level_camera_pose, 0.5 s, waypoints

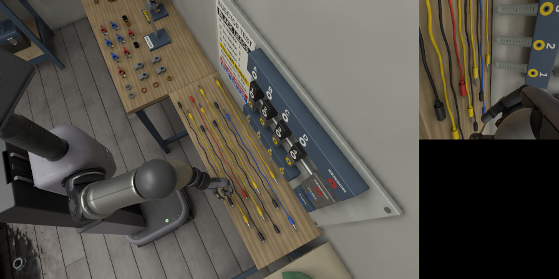R -14 932 151, 31 74 -60, 90 -1 44, 9, tips 12 24 104, 13 54 105, 5 37 63, -8 34 55. Base. Camera 1819, -8 92 38, 100 8 0
R496733288531574440590499544009t500500500i500500500m500500500r500500500 B500500500

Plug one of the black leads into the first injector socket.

R498735286530574440590500544009
